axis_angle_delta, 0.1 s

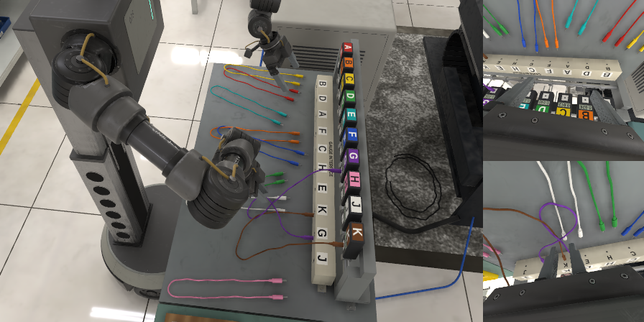R 475 -205 94, 50 0 -87, -1 100 -1, 22. L 527 178 225, 53 -14 -84, 25 97 0, 110. Base. Camera 473 -879 1178, -6 59 -81, 99 11 1

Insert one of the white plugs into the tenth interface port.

right position: -1.6 0.2 -3.3; rotation: 0.49 -0.02 -0.87 0.6; gripper: 1.9
left position: 0.0 0.0 0.0
base: 0.0 0.0 0.0
